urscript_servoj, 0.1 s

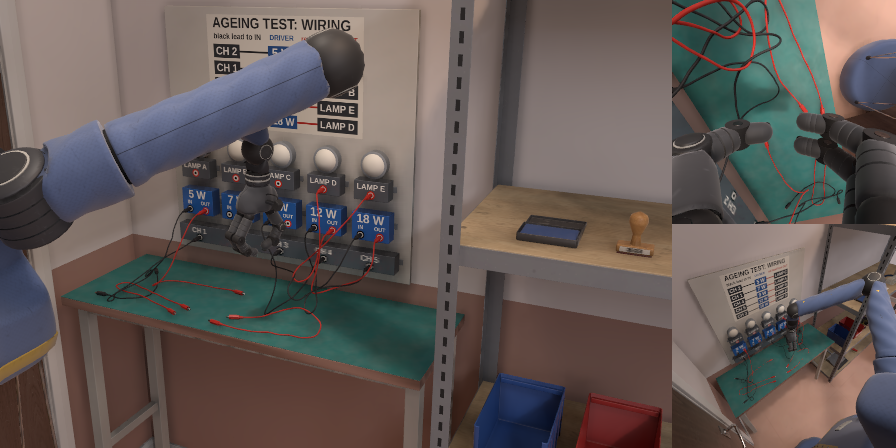R joints 120 43 -127 112 -65 14 -3, 722 -268 183, 2 5 -100, -93 37 0, 25, tips 0 -24 158, 15 23 160, -15 23 160. Torso joints 686. Base. Camera -706 -1167 817, 86 41 -32, 43 -90 0
servoj([2.0956, 0.7491, -2.2139, 1.9593, -1.1327, 0.2488, -0.0472])
rq_move(214)
set_thumb([0.000, -0.024, 0.158])
set_index([0.015, 0.023, 0.160])
set_middle([-0.015, 0.023, 0.160])
set_torso([0.686])
set_base([0.000, 0.000, 0.0000])

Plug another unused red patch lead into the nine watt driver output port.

servoj([2.0331, 0.7125, -2.2366, 1.9914, -1.0510, 0.1976, -0.3467])
set_base([0.000, 0.000, 0.0002])
